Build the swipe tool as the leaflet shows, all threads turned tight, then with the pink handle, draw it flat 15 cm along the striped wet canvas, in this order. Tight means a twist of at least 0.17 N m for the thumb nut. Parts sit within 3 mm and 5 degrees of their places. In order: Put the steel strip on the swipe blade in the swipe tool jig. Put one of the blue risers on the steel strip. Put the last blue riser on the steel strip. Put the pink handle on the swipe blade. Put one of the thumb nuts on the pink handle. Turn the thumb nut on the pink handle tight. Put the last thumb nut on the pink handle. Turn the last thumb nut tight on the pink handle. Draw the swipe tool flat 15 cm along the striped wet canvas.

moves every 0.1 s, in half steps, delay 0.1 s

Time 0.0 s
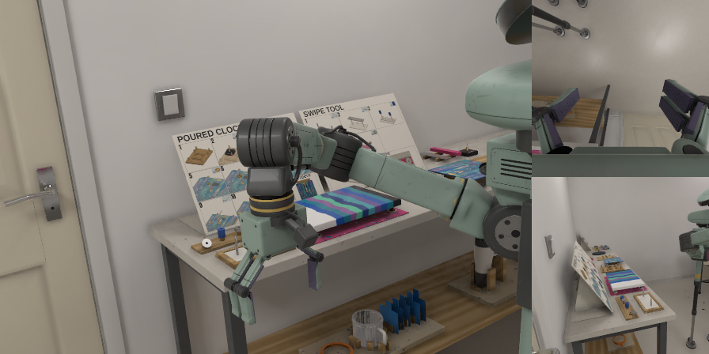C516 R496601430500600500418500443120e528566511

hold
B502498499
B507494497
B513489494
B520483491
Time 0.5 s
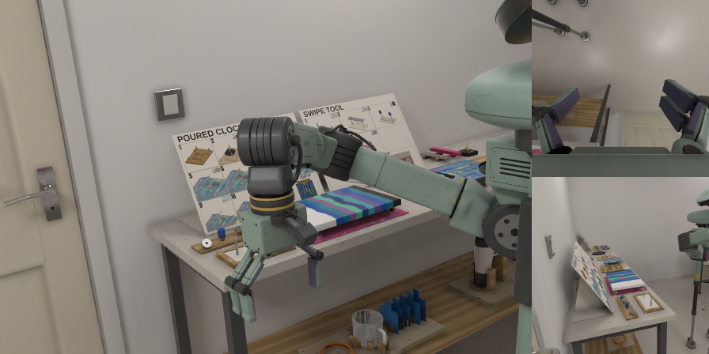C516 R496601433500600500418500443120e528566513

B527477488
B532472486
B537468484
B541464482
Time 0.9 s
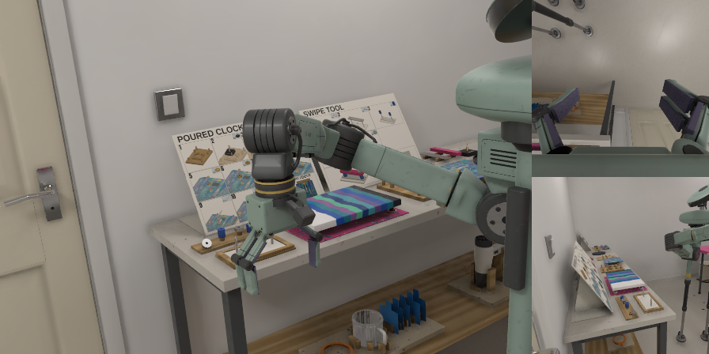C516 R498601455500600500416500446120e532566531

B545461480
B546460480
B548458479
B549457478
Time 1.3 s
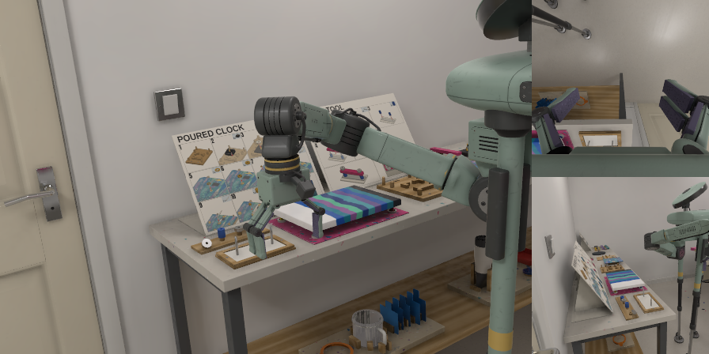C516 R502601489500600500413500452120e541566561

B549457478
B548458479
B546459480
B543462481
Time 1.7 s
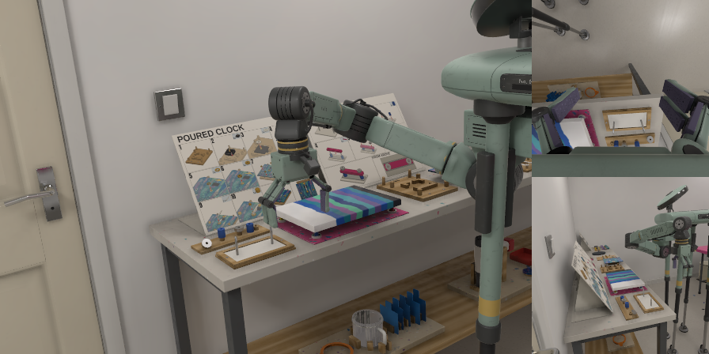C516 R509601526500600500410500457120e553566596

B539466482
B535470484
B530475487
B524479490
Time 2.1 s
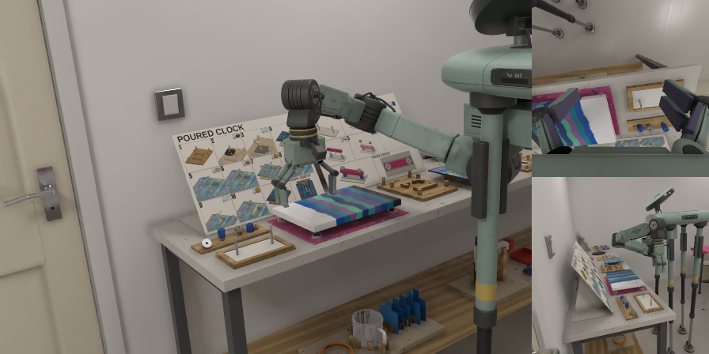C516 R517601554500600500407500462120e564566623

B517485492
B511490495
hold
hold
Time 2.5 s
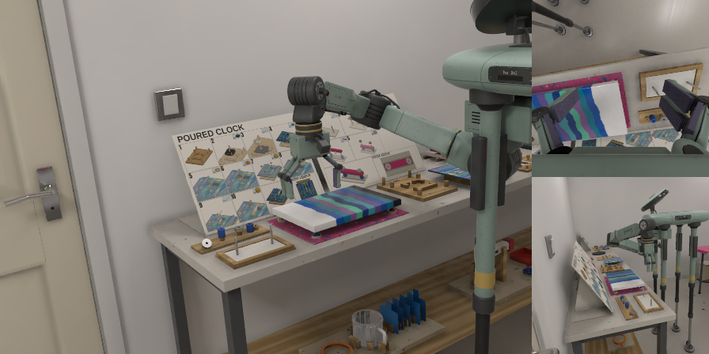C516 R520601565500600500407500464120e570566635

hold
R505500507501502502460
R514498518501506504460
R523498532502512506460
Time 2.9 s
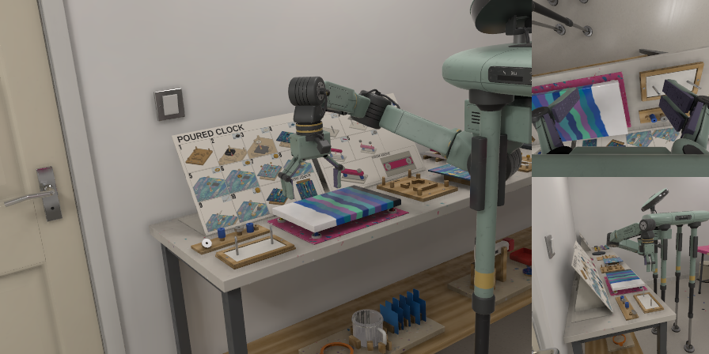C516 R521601565499600500406499465118e570566636

R532496543503518507460
R543496561502524510460
R552494572502528512460
R558494583505532513460
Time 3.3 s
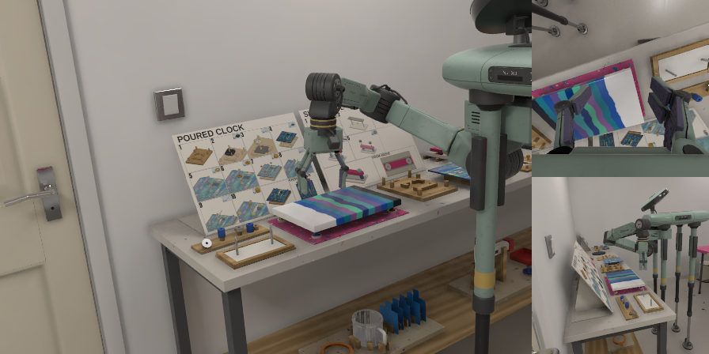C516 R528600576492600502402493479086e579564646

R561494586506534515465
R564494589504534516500
R564494589502534516500
R564494589502534516500e608514557
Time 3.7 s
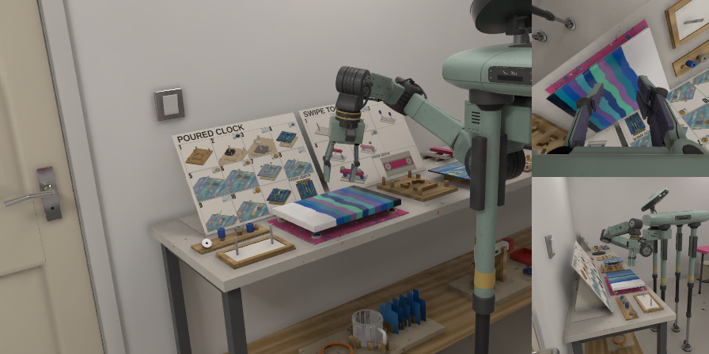C516 R542599595481598509402481504050e599562661

R565494591500534517500e612524551
R566494593500534517500e618530544
R566494593500534517500e625530535
R567494590499534515500e644512517
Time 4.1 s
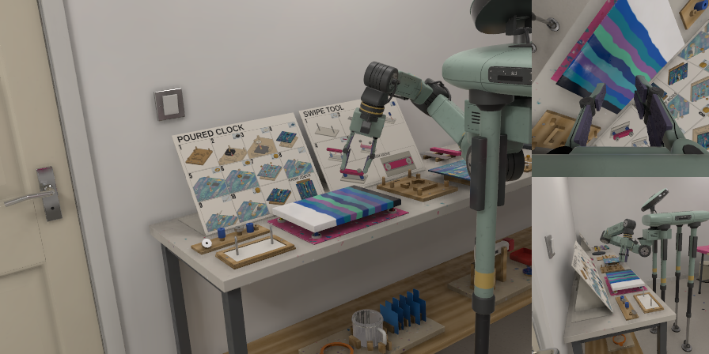C516 R556598614470594515410467527047e624566672

R567494585499536513500e643508505
R572496586498536511500e645512491
R572498586498536507500e638510479
R576498584497538503500e626512471
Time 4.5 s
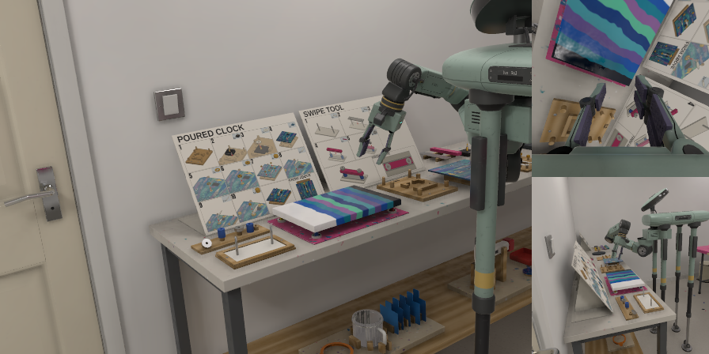C516 R571597633466591522424459550047e654570674

R576496580496540501500e620498456
R577498582497540499500e610498451
R579498581497538497500e600494442
R576500580497538499500e591494437
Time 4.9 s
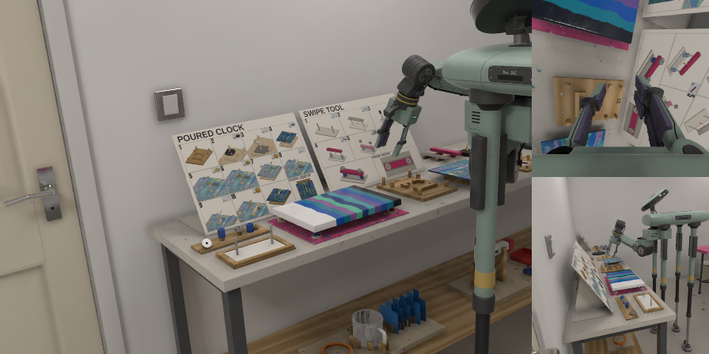C516 R587596650472592529442460571047e681571665

R579500581499540498500e579502444
R580498580500540500500e566508449
R579498581501540502500e565490434
R578498579503540501500e556486435
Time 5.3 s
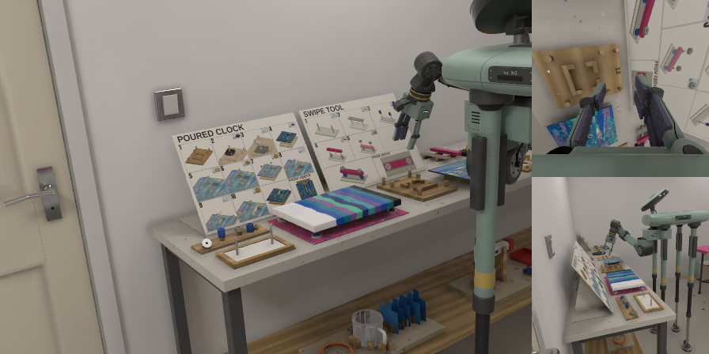C516 R604596668481592534465461585047e699572653

R578498579503540501500e543500451
R576500580503538503500
R577500582503538503500
R571500580503538503500
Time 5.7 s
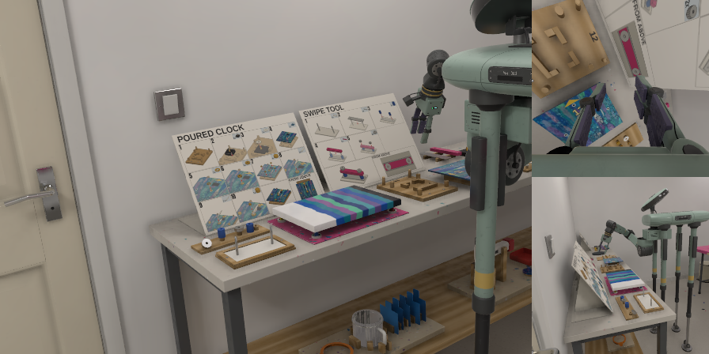C516 R621596685489591539491460591047e709572642

R564504578501538504500
R553510576498538505500
R543514573491536505500
R534518571488536507500
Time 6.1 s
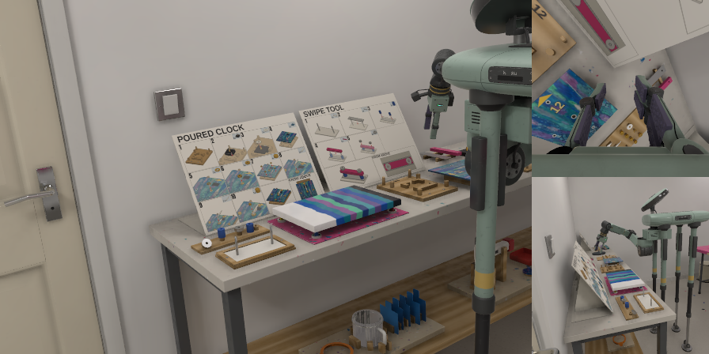C516 R634598701497592539518462591047e712573638

R523522566487534509500
R516524564487534509500
R513526566484532508500
R513526568484534508500
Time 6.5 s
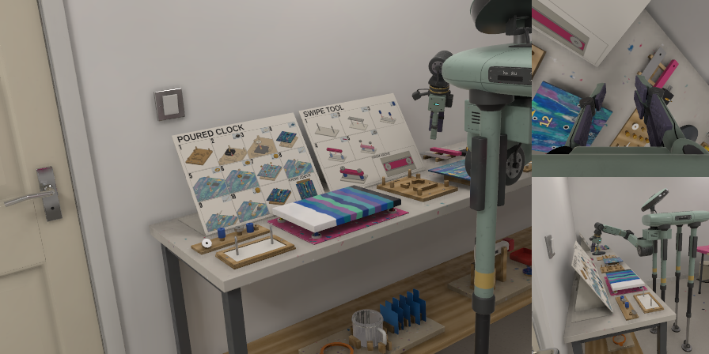C516 R640602716500596529544474586047e708573644

R514526563486534508500
R514526563485534506500
R513528566482534505500
R513528566484534504500
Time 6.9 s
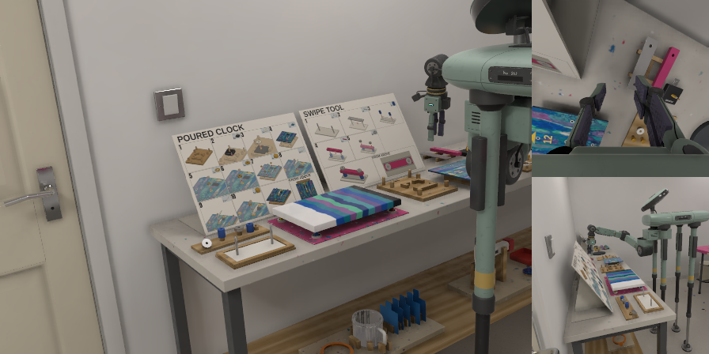C516 R644608730500599516565488575047e700574652

R513526561485532501500
R510526554487528501500
R507524547490524502500
R506522536492520501500
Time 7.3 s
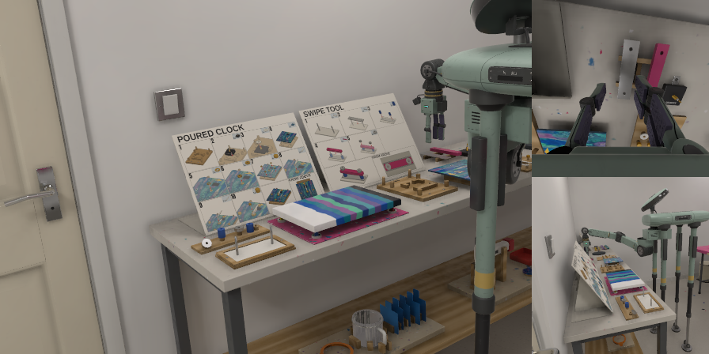C516 R647614742501600504581497559047e689576662

R503518525494514500500
R499512515
R498508507500502500500
R499504503
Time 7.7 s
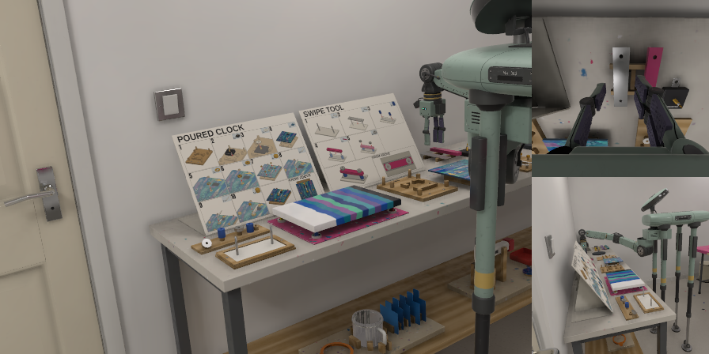C516 R648617747500600500586500552047e683578666

hold
hold
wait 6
R501500502
hold
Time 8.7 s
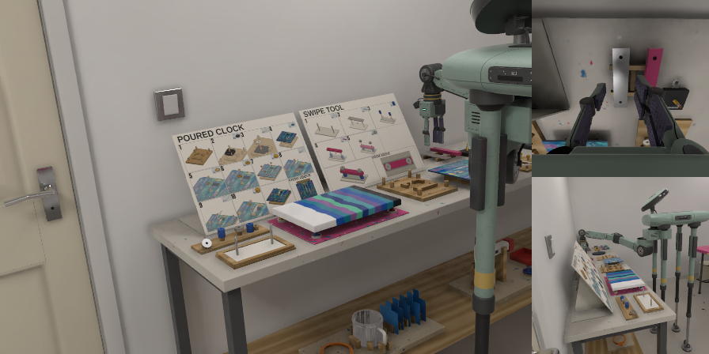C516 R648617747500600500586500551047e683578666

hold
hold
R501510497500500500494
R503520497
R505532496500502500500
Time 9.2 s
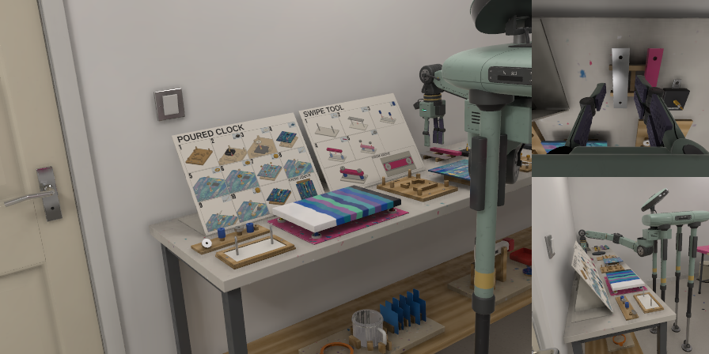C516 R648619747500600500586500552045e683578666

R504540494
R504540494
R503532497
R502522499
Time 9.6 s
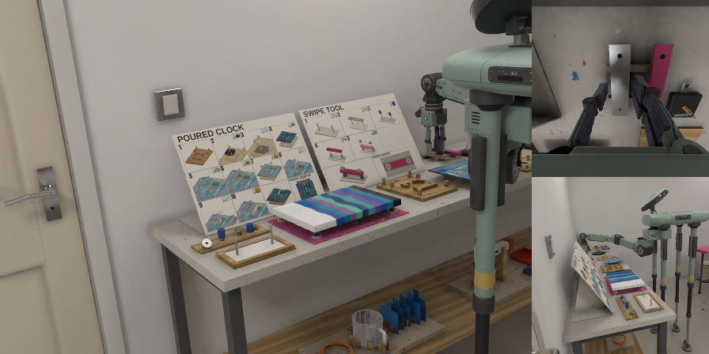C516 R649626746500600500586500551041e686582665

R500512500
hold
R500502500
R500500500500500500485
hold
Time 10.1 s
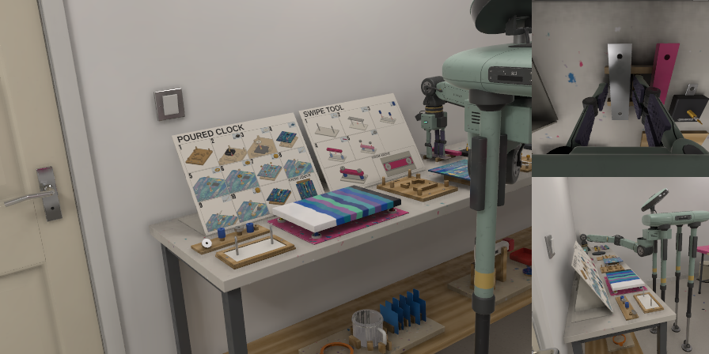C516 R649629746500600500586500551041e687584665

hold
hold
hold
hold
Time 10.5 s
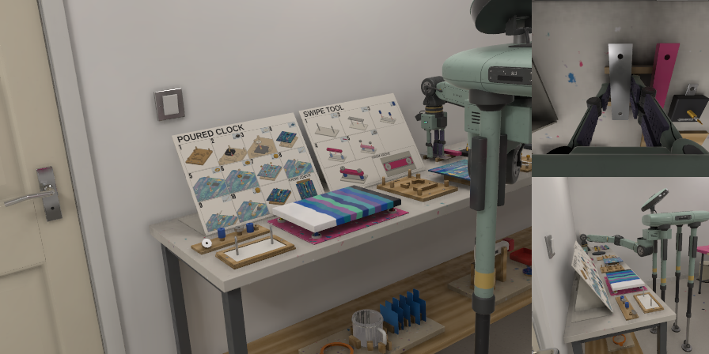C516 R649629746500600500586500551032e687584665

hold
R500500500500500500492
hold
hold
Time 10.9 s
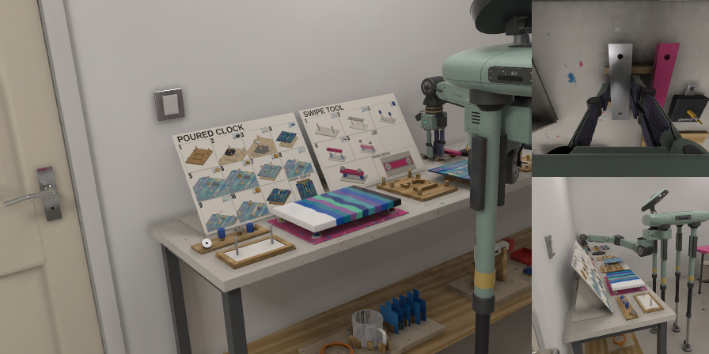C516 R649629746500600500586500551032e687584665

hold
hold
R500494500
R499486498
R500474489502496499500
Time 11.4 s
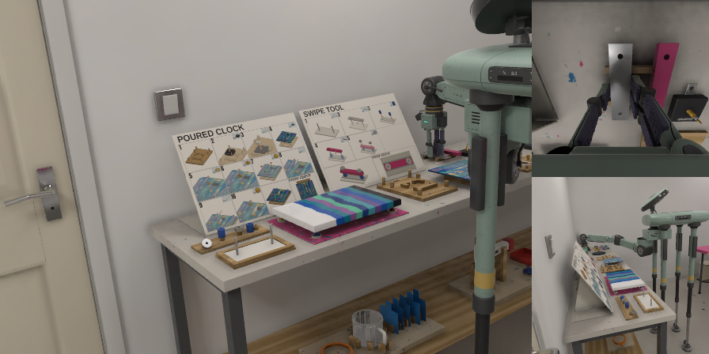C516 R649628746500600500586500551031e687583665

R500466478506494500500
R499458464510490498500
R496452450512486498500
R496446433516480498500e559482447
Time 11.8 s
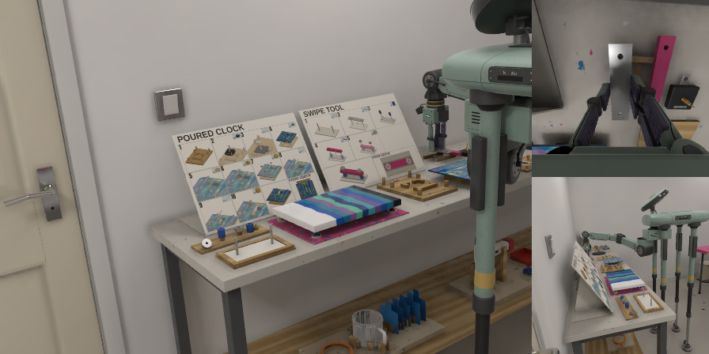C516 R648621740501600506583496556031e691580662

R496444418520476497500e567484435
R497446409524474495500
R494448406523472493500
R490452403521472492500
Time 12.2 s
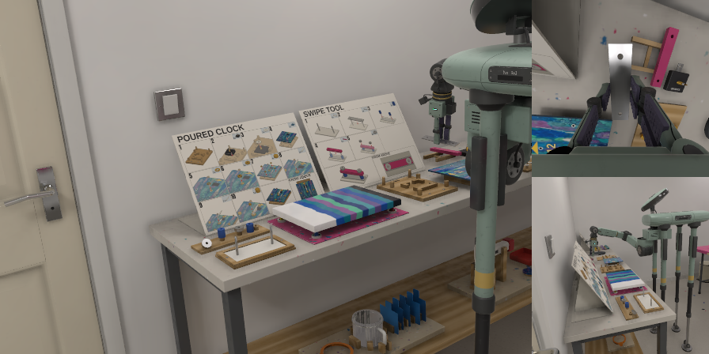C516 R648609723502597524572482567031e705576648

R487454404521474492500
R475460409516476496500
R464464411512478498500
R450474414506480498500
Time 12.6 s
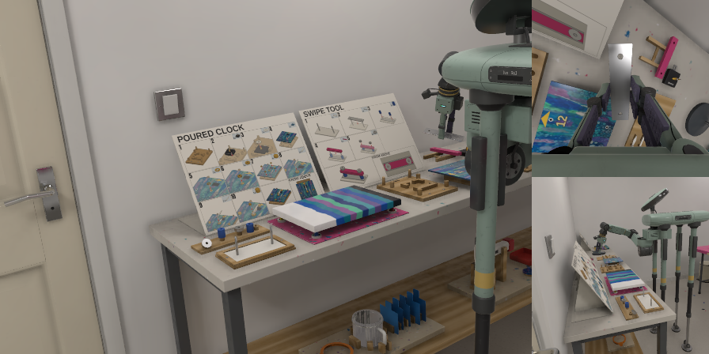C516 R643600702501592538557468576031e714573634

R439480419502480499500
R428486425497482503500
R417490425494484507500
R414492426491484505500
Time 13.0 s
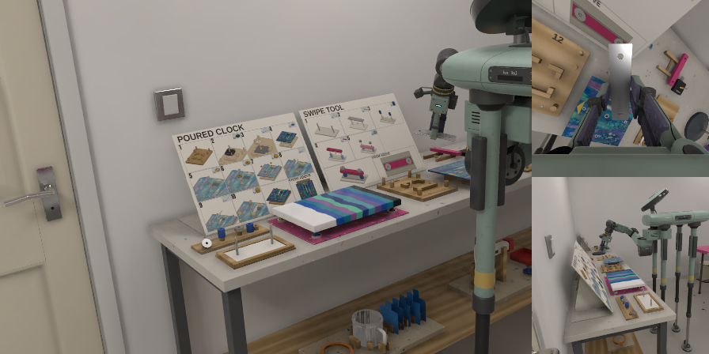C516 R630596685495592539546467582031e714569632

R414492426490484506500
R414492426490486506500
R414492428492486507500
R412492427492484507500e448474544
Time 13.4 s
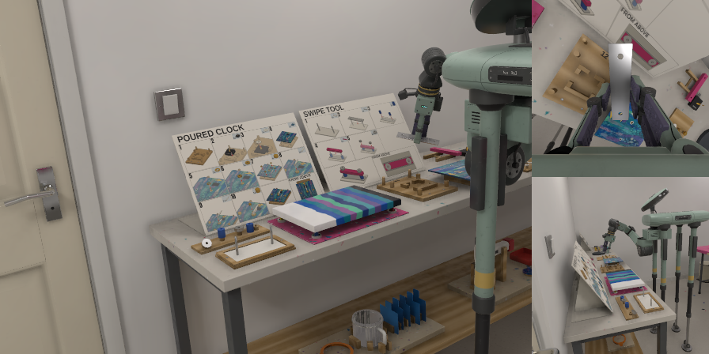C516 R612595669489594533538473588031e706563639

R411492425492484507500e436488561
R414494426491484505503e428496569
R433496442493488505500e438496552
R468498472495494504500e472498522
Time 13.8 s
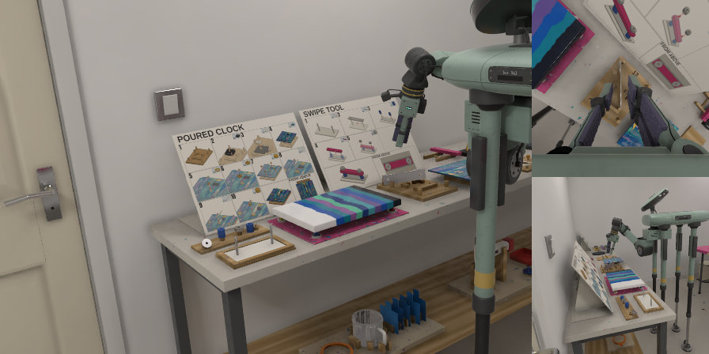C516 R594593654481595527529479593025e693559651

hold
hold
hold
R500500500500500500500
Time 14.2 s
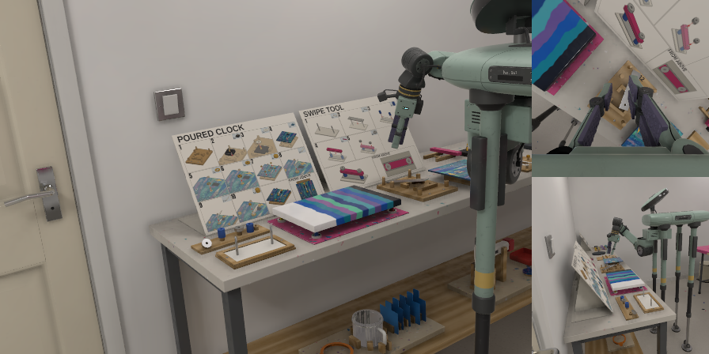C516 R592593652480595525528481594026e690558653

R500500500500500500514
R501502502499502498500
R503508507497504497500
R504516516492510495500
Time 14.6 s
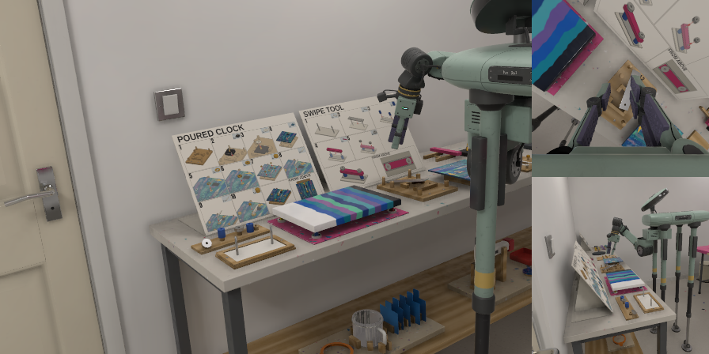C516 R592593652481595525529481594036e690558653

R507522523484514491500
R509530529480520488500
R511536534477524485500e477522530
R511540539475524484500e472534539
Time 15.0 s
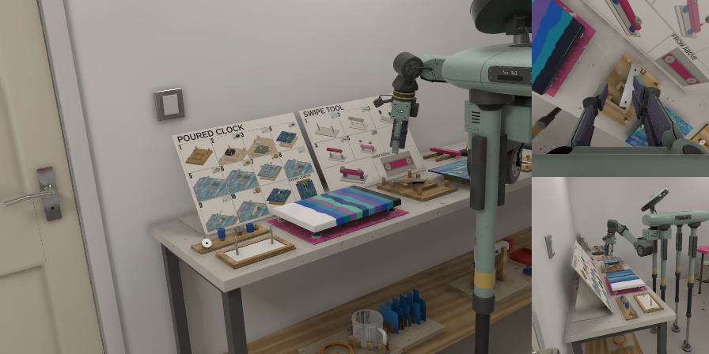C516 R593599658490598515539490591040e688558654

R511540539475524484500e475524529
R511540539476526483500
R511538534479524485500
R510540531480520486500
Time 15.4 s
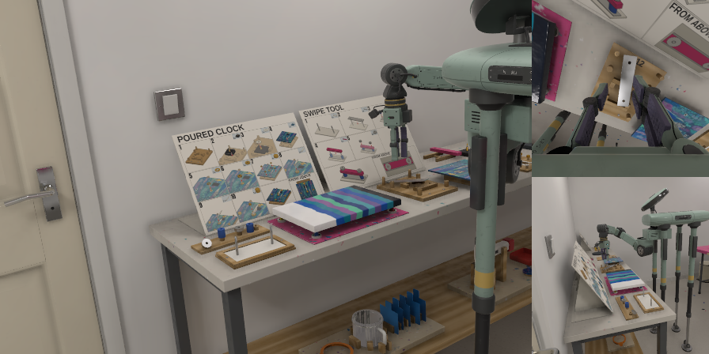C516 R596608666503600496555501584040e683563661

R509542524483516489500
R506540515491512493500
R504534505497506497500
R504526499499502498500
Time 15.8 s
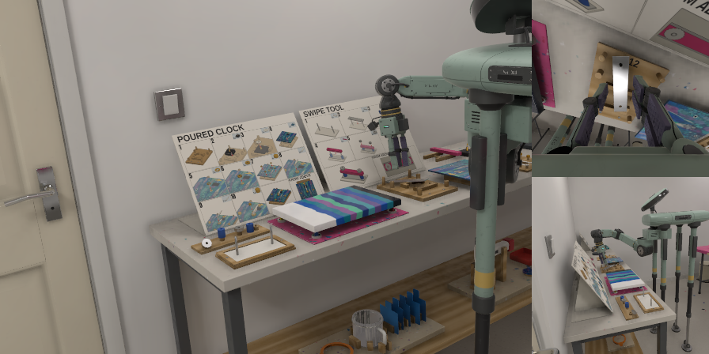C516 R597616670509598485564506577040e680567664

R503518497
hold
R500502500
hold
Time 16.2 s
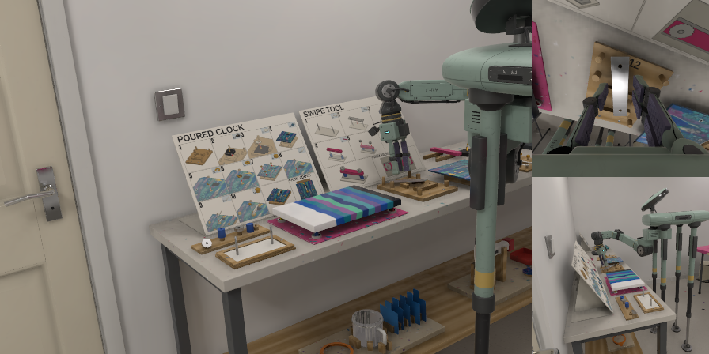C516 R598620670510598485564506576040e680568664

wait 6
R499506498
R500512496
R500520496501500502500
R502526495
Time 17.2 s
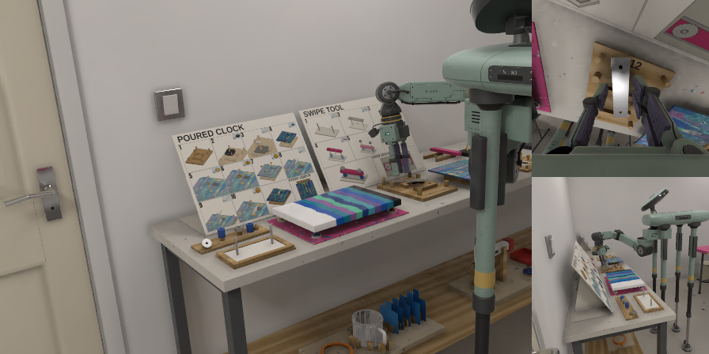C516 R598621669509598485564506576040e681569664

R503528497
R501524497
R501514497
R501508497
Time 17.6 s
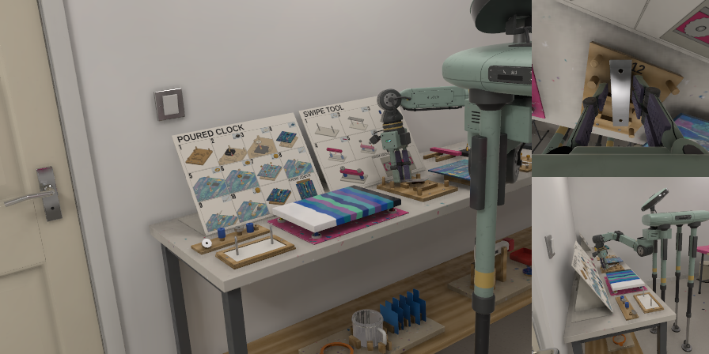C516 R598627668509598485564506576040e682571665

hold
hold
R500500500498500501486
hold
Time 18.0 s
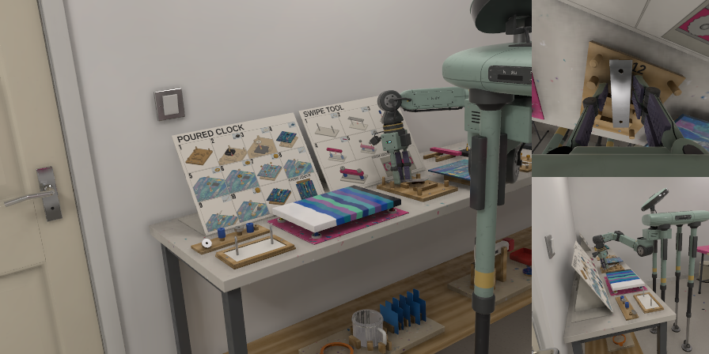C516 R598627668509598485564506576040e682572665

R500500500500500500500
hold
hold
hold
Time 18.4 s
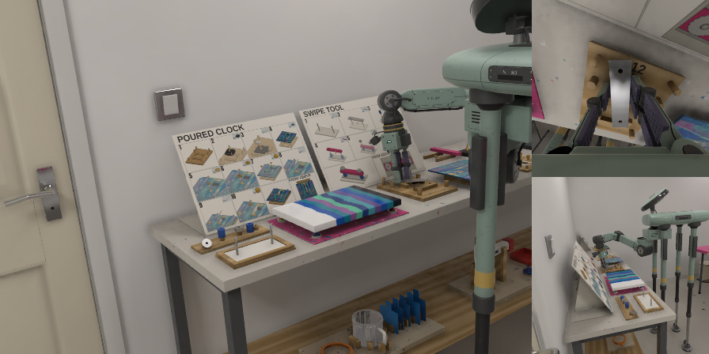C516 R598627668509598485564506576032e682572665

hold
R500500500500500500490
hold
hold
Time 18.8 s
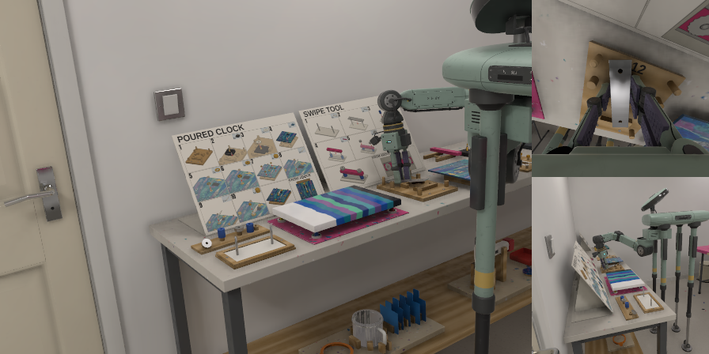C516 R598627668509598485564506576031e682572665

hold
hold
R500494500
R500488500
R497476499501500502500
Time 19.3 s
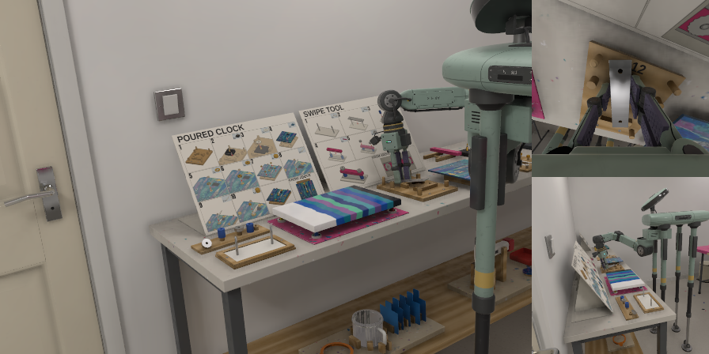C516 R598627668508598485564506576031e682572665

R493468494501498502500
R484458487504496505500
R472454479508494510500
R461450466509492513500
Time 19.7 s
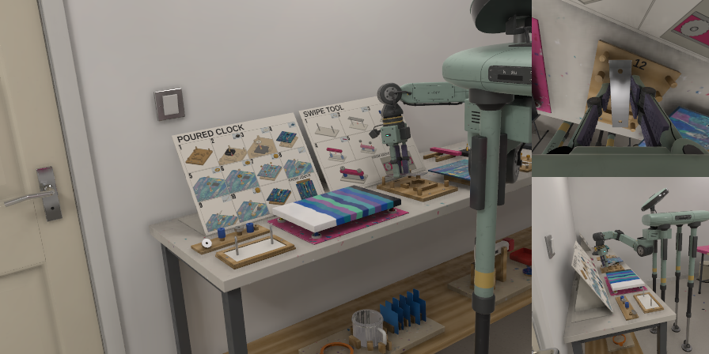C516 R596620667507599486563506577031e682569664

R450450455513488516500
R436452445517486521500
R427456438521484526500e467498515
R424458435521484526500e454508524
